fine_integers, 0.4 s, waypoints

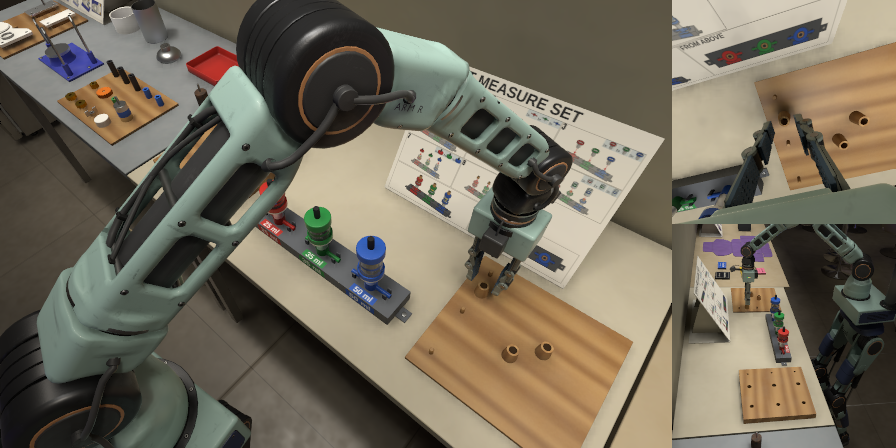R 526 -270 916, 0 0 -100, -13 -99 0, 38. Base. Camera 72 -305 1587, 48 39 -78, 56 -83 -6
52595,-27044,91610,31305,-2087,14,3765,0,0,0

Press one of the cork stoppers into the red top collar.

52577,-27063,88823,31306,-2092,20,3763,0,0,0
